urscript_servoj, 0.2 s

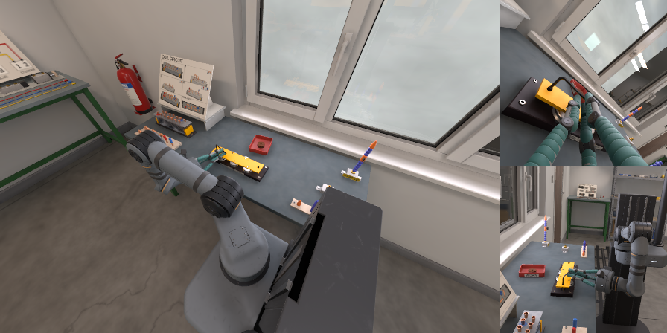R joints 33 -36 65 113 -106 111 -128, 421 -351 76, -30 -95 1, 0 1 100, 11. Torso joints 628. Base. Head -59 49. Camera -20 102 669, 34 -56 -75, -86 -51 0
servoj([0.5768, -0.6325, 1.1370, 1.9733, -1.8433, 1.9388, -2.2310])
rq_move(234)
set_torso([0.628])
set_base([0.000, 0.000, 0.0000])
set_head([-1.0311, 0.8545])

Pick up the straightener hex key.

servoj([0.5762, -0.6310, 1.1457, 1.9676, -1.8428, 1.9364, -2.2274])
rq_move(255)
